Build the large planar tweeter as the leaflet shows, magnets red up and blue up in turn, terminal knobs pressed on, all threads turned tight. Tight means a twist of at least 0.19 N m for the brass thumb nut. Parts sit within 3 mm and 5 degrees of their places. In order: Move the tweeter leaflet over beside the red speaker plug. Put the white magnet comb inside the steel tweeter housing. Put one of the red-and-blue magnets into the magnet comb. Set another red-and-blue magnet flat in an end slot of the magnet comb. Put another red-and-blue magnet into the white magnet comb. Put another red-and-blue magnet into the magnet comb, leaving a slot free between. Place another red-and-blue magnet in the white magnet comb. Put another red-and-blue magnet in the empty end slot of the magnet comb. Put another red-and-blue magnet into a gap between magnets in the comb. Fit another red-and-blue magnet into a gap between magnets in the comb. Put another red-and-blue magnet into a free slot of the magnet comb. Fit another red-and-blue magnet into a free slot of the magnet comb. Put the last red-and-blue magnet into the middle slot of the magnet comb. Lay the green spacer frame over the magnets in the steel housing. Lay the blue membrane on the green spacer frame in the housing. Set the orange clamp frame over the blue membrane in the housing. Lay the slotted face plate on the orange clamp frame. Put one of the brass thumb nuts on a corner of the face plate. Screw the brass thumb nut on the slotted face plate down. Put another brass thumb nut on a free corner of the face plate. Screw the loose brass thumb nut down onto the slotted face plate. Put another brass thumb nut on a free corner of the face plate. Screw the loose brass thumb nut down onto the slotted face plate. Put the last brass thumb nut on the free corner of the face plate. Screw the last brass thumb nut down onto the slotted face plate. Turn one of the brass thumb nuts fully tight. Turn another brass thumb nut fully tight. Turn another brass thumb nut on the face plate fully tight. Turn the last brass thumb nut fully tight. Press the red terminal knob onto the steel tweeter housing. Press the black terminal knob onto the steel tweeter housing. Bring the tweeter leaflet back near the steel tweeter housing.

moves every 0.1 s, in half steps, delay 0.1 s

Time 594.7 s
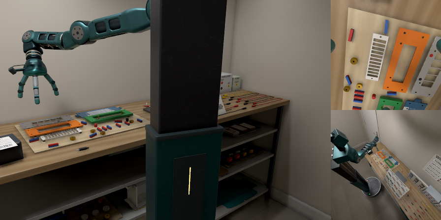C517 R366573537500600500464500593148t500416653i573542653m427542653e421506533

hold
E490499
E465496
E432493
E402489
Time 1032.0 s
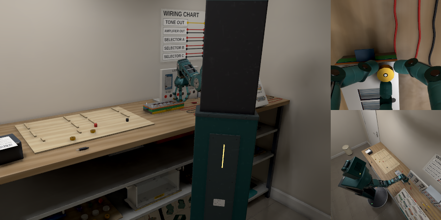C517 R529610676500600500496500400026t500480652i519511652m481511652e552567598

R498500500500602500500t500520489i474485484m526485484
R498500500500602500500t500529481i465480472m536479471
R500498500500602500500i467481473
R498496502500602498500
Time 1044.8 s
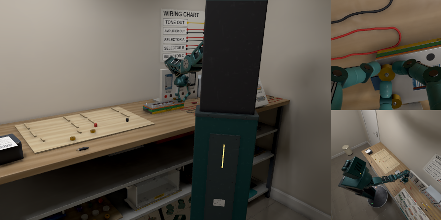C517 R529611676500600500400500496022t500481652i517510652m483510652e541551614

R502500500500398500500t500498499m498501499
R502500498500398500500
R502500498500398500500
R502502500500398500500t500498501i502501500m499501501
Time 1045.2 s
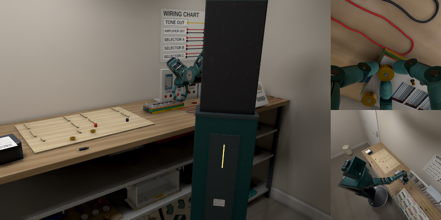C517 R529610675500600499431500428026t500479651i518510652m481511651e546563603

R500502500500398502500t500501502i498499501m501500502
R500500500500398502500t500502501i497498501m502499501
R502498500502424502500t500504500m504498500
R502500500502500500500i498499499m503498499
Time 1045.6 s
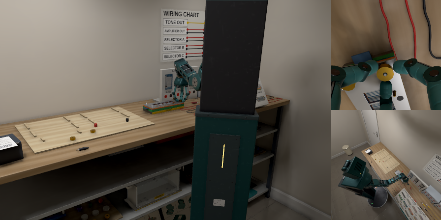C517 R529610675500600499498499400024t500479653i517510653m482510652e553568598

R500502498500570500500t500510496i488493493m512493494
R500502500500598500500t500518491i478488486m523487486
R498500502500602500500t500522488i475485482m527485482
R500498502500604498500i476486484m525486483
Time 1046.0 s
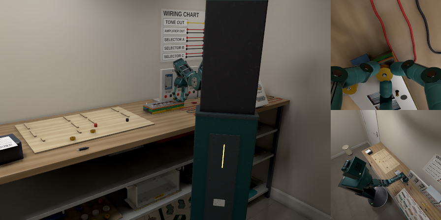C517 R529611675500600500453499412017t500482652i513508651m485509651e548564602

R502498504500604498500i477487484
R502498504500604498500t500521488i478487485m523487484
R502498504500604498500i478487485
R504498502500604500500
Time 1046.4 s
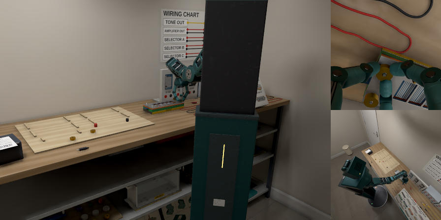C517 R529611675500600500405500470017t500481652i513508651m486508651e541552612

R506498501500592500500t500514493i485491491m515491491
R506498497498554498500t500503499i495497498m504498499
Rt500498501i498499499m499500500
Rt500496501i499500499
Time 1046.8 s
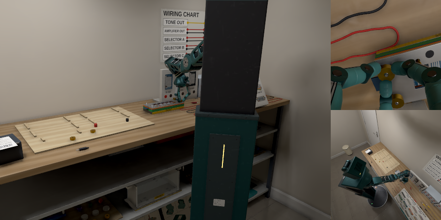C517 R529611675501600500402501521019t500483651i515509652m484510652e539543620

Rt500496500i500500499m500500499
Rt500496500i501500499m500500499
Ri501501499m499501499
hold
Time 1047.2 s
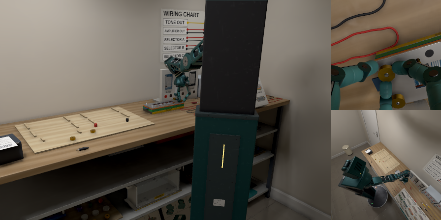C517 R530611675501600500402501521025t500478652i517510651m482510651e539543620

hold
hold
hold
hold
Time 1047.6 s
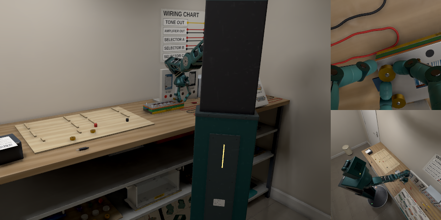C517 R530611675501600500402501521027t500477652i518510651m481511651e539543620

hold
R496500502
hold
hold
Ri499499500
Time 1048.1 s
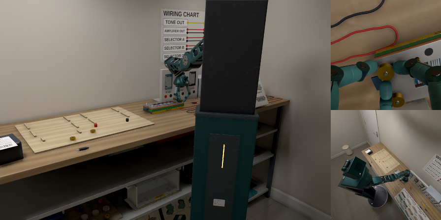C517 R529611676501600500402501521027t500477652i518510651m481511651e539541621

hold
R500494502502498502500t500498500i503502501m498501501
R496474515506492503500t500497500i505503501m497502501
R488460519508478503500i505503501m497502501
R480462500502448500500
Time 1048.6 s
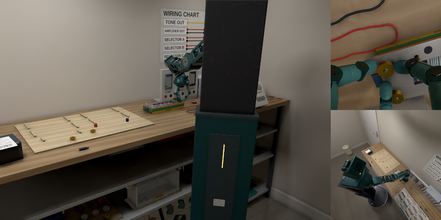C517 R528607678499600503401498516032t500475652i521512652m479512651e539544619

R478476478496422496500m498501501
R477490472496414496500
R477498476496420496500t500500501
R482502486498436498500
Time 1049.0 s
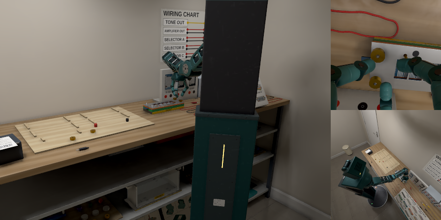C517 R523602674499600501408500462035t500474652i523513652m478513652e539555609

R487502493500456500500
R494502497500480500500
R498500500
R500500500500500500500
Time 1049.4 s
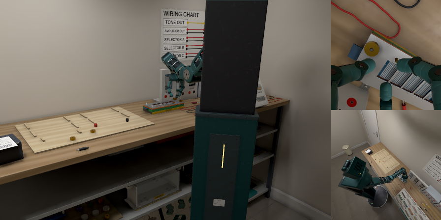C517 R521603673500600500421500438035t500474653i523513652m477513652e540558606

hold
B500500502
B500500513
B500500531
R498500500 B500500547
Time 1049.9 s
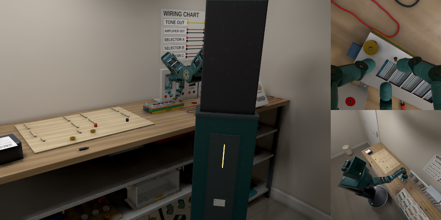C517 R518603671500600500423500436035t500474653i523513652m477513652e537558605

R496500498 B500500557
R496500498 B500500561
B500500558
B500500547
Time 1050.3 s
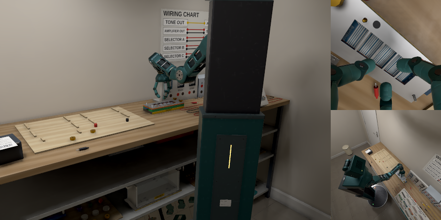C517 R494603661500600500435500424035t500474653i523513652m477513652e525558598

B500500531
B500500514
R504500503 B498500509
B493500518
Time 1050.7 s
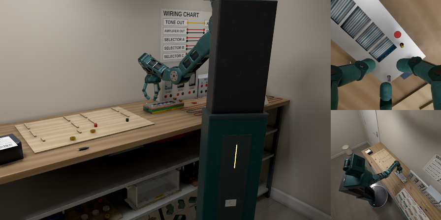C517 R485603654500600500441500419035t500474653i523513652m477513652e521558595

B488500533
R497498493 B485499547
B481499558
R497498495 B478499566
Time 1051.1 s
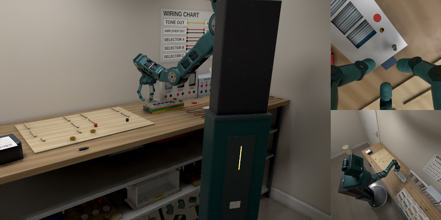C517 R475603643500600500449500414035t500474653i523513652m477513652e517558587

B476498571
B476498575
B476498572
B477498568
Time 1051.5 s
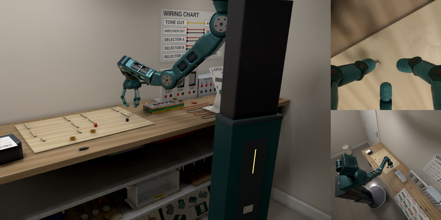C517 R454603606500600500471500404035t500474653i523513652m477513652e508558559

B479499563
B482499555
B485499544
B489499531
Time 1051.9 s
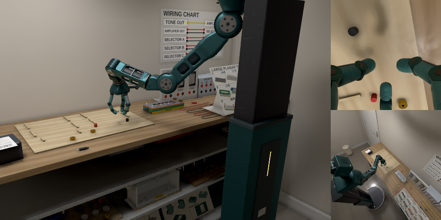C517 R445602576500600500489500401035t500474653i523513652m477513652e506558541

B494500517
R500502506 B501500509
B512500517
B525500534
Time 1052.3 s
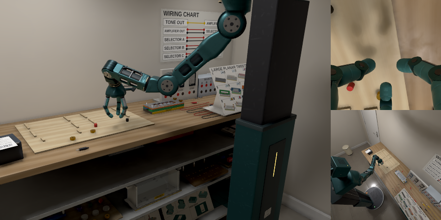C517 R443602568500600500494500400035t500474653i523513652m477513652e504558538

R494502503 B536501551
R493504501 B542502560
B542502560
B535502551
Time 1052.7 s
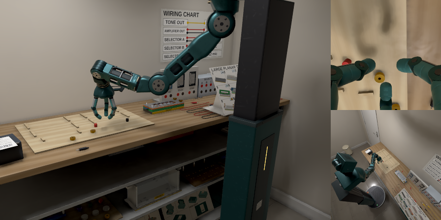C517 R425603559500600500509500400035t500474653i523513652m477513652e489558538

B524501536
B511500516
R507494500
hold
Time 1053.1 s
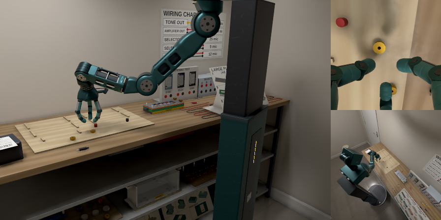C517 R415603552501600500518500402035t500474653i523513652m477513652e483558537

hold
R498502501
hold
hold
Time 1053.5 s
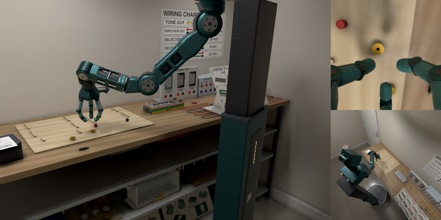C517 R416603552500600500517500402035t500474653i523513652m477513652e484558538

hold
hold
R501516509
R501534519
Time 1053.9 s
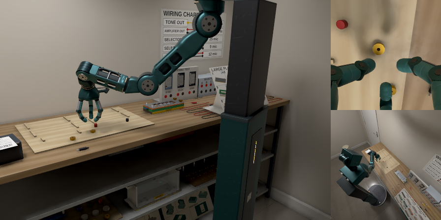C517 R416603553500600500517500402035t500474653i523513652m477513652e484558538

R503542522
R502542521
R502540513
R502536503
